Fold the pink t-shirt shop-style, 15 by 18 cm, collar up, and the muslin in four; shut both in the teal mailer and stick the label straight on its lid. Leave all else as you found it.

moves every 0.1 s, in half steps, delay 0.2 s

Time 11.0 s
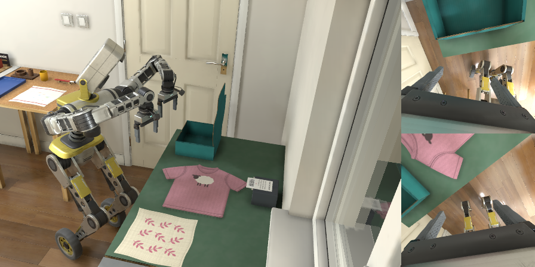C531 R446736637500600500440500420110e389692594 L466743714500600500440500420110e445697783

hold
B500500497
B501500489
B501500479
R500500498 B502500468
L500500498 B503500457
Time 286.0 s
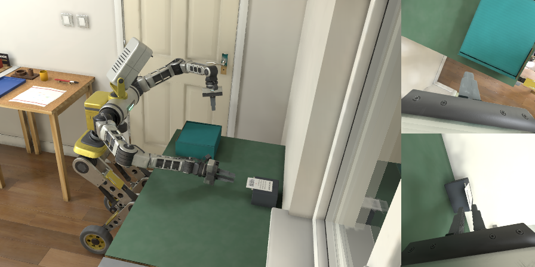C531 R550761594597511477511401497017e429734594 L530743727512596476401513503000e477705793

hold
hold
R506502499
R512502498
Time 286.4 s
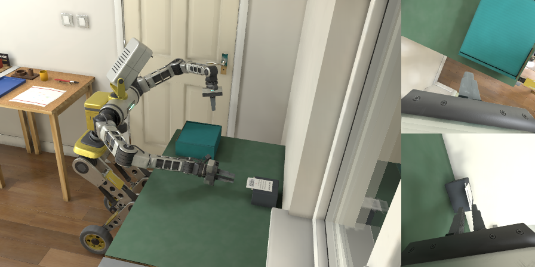C531 R550761594597511477511401497017e429734594 L530743727512596476401513503000e477705793

R518504498
R522504495
R527504492
R531504494500500498500
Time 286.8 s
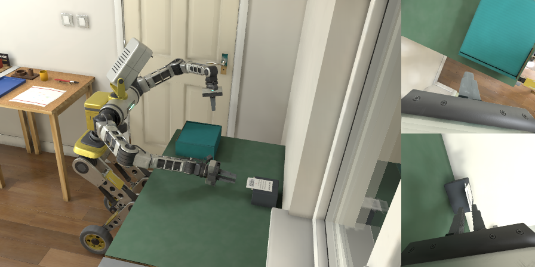C531 R552762594597511477511401497017e431735595 L530743727512596476401513503000e477705793

R533504494
R531506494
R531502492
R531504492
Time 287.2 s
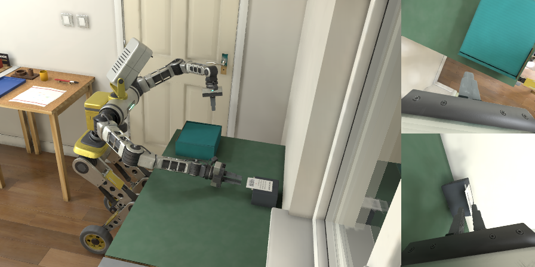C531 R558763592597510477510401497017e436737599 L530743727512596476401513503000e477705793

R531502492
R526502495
R518502496
R512502496
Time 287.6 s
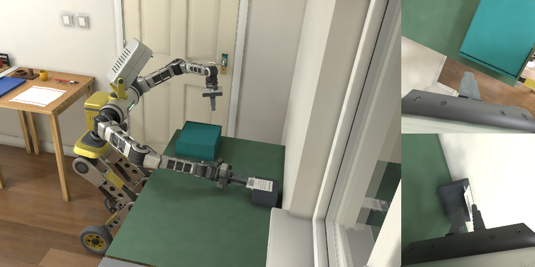C531 R565763591597510477510401498017e442740605 L530743727512596476401513503000e477705793

R508500499
hold
hold
hold
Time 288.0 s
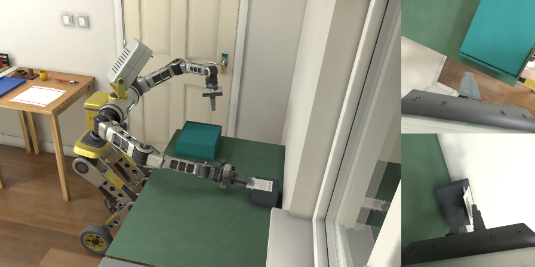C531 R568763590597510477510401498017e445742608 L530743727512596476401513503000e477705793

R500500500500500500494
hold
R500500500500500500496
hold
R500500500500500500497
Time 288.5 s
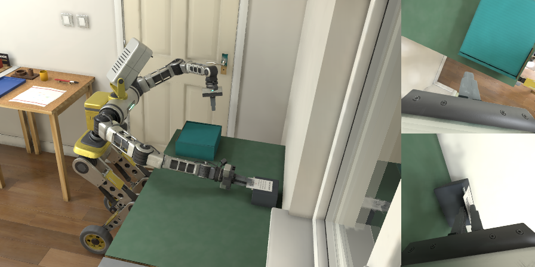C531 R568763590597510477510401497011e445742608 L530743727512596476401513503000e477705793

hold
hold
R500506500500500502497
hold
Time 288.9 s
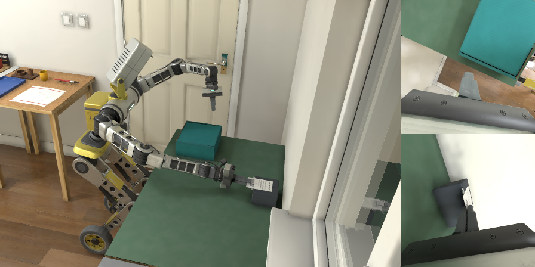C531 R568763590597510477509400498001e445741608 L530743727512596476401513503000e477705793

hold
hold
hold
R500506500
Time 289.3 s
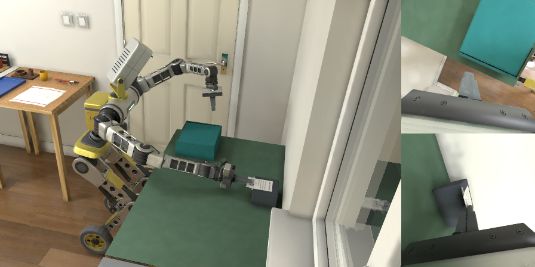C531 R568763590597510477509400498000e445741608 L530743727512596476401513503000e477705793

R500502500
R500498500501500504500
R502494500501500506500
R502490500
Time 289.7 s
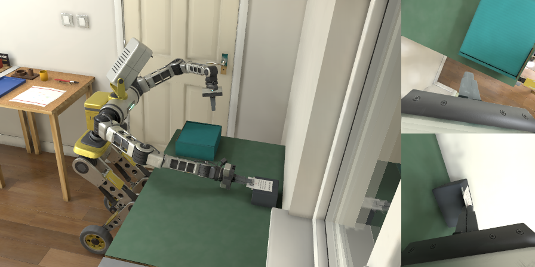C531 R568762590597510477510401498000e445741608 L530743727512596476401513503000e477705793

R502488500501500504500
R502490500501500504500
R502488500501500504500
R502490500
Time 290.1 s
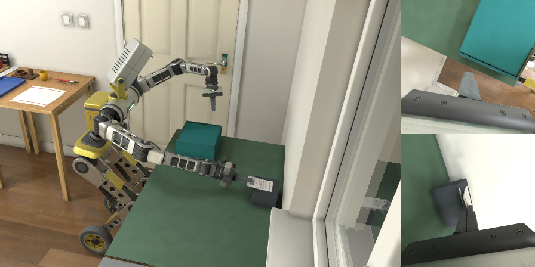C531 R569761590596514477513401497000e445737608 L530743727512596476401513503000e477705793

R502488500500500502500
R502490500503500504500
R502488498
R502494500500500502500
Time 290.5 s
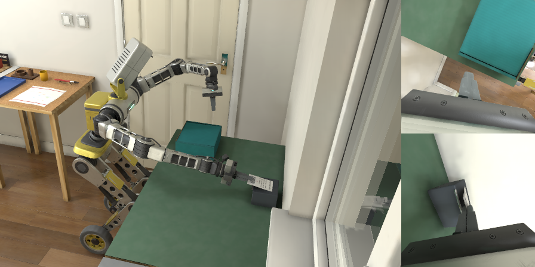C531 R569758590596516477516401497000e446734609 L530743727512596476401513503000e477705793

hold
R500500500
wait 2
R502498500
R502492500500500502500
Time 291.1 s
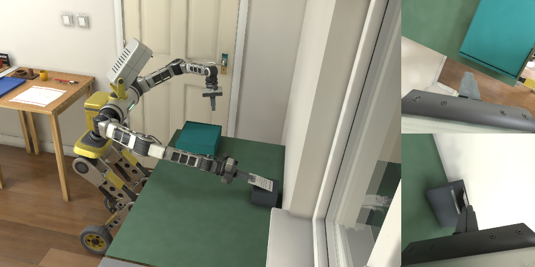C531 R569757590596517477517401496000e447731609 L530743727512596476401513503000e477705793

R502488500
R502488500
R504492499500500502500
R504490499
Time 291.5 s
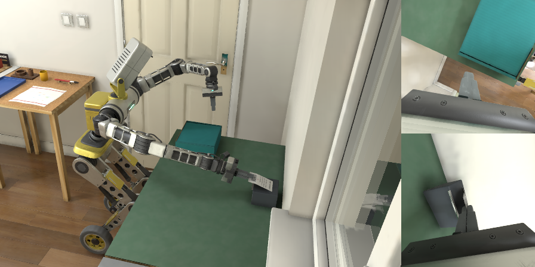C531 R570755590596518477518402496000e447729610 L530743727512596476401513503000e477705793

R502488500
R502490500500500502500
R504490499
R504486499
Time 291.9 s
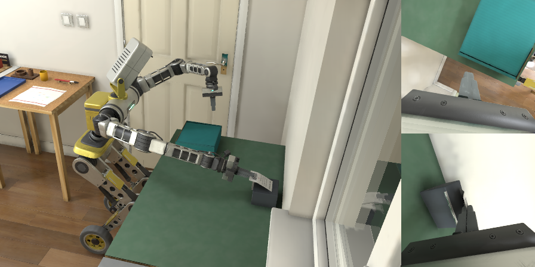C531 R570753589595519477519402496000e448727611 L530743727512596476401513503000e477705793

R502490500502500502500
R500490500
R502488500
R502488500
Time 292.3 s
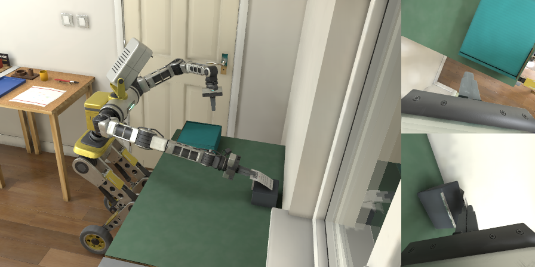C531 R571751589595520477520402495000e449724613 L530743727512596476401513503000e477705793

R500488500
R500490500
hold
hold
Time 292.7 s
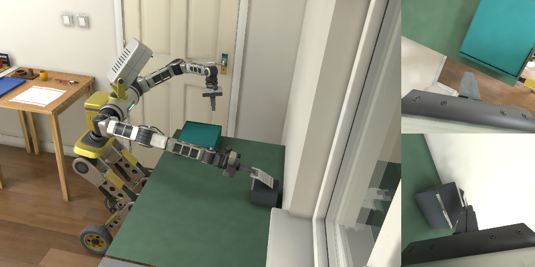C531 R571748589595520477520402495000e449722614 L530743727512596476401513503000e477705793

hold
R492498503
R483494510
R472486518
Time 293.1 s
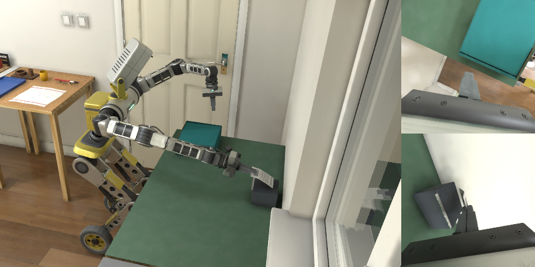C531 R571748589595520477520402495000e449722614 L530743727512596476401513503000e477705793

R463482525e461468467
R456480532e457476461
R452480537e454486460
R455486540498500502500e459490467
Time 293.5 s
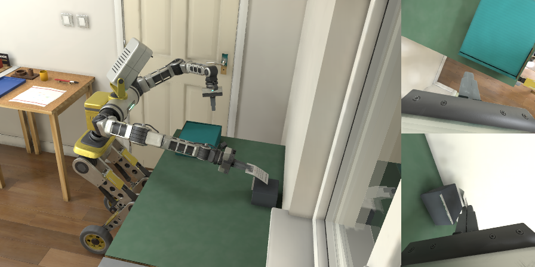C531 R564745594595520477520402495000e443717608 L530743727512596476401513503000e477705793

R459492542e466500472
R464496545
R464498547
R467496553
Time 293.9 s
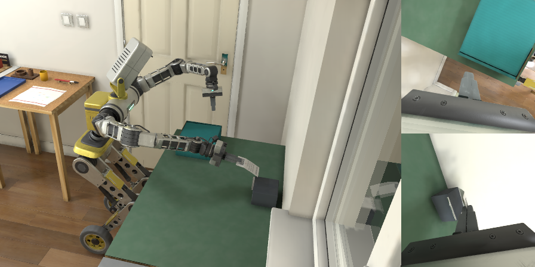C531 R555742603595521477521402496000e434715601 L530743727512596476401513503000e477705793

R469498555
R471496556
R473496558
R474498560
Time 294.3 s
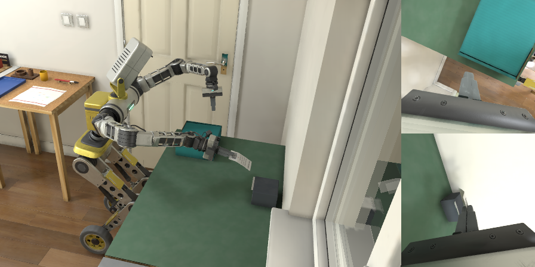C531 R548742614595521477521402496000e431714599 L530743727512596476401513503000e477705793

R474500564
R474500564e512488513
R476498564e514486516
R476498564e514486516
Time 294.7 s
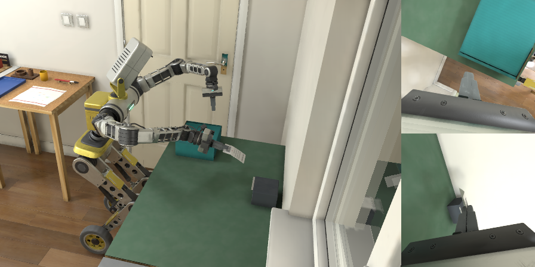C531 R542741627595521477521402496000e432712600 L530743727512596476401513503000e477705793

R476500564e518490518
R474500564e519490520
R474502562e519490520
R472500562500498500500e519490522
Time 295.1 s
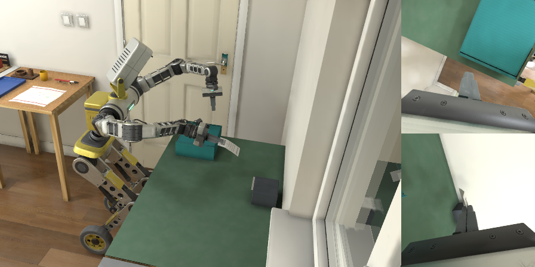C531 R536741641595521477521402496000e435710603 L530743727512596476401513503000e477705793

R470500560e519490524
R469500559e522490527
R469500557e522490529
R467500557e522490529
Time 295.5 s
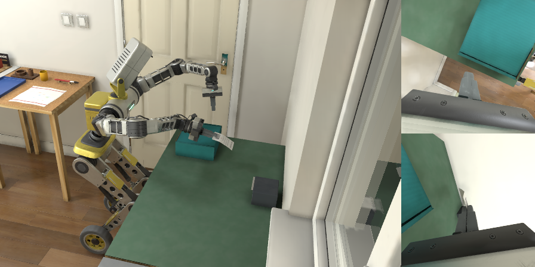C531 R530741654595521478521402496000e439708608 L530743727512596476401513503000e477705793

R465502557e522490531
R465504557
R465504555
R463504555
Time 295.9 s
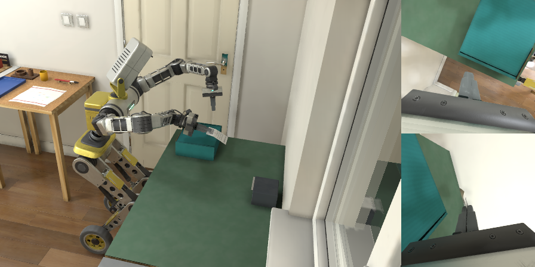C531 R523741666595521478521402496000e444705615 L530743727512596476401513503000e477705793

R463504555
R465506555e523488549
R465508553e519482554
R462508551e519488552
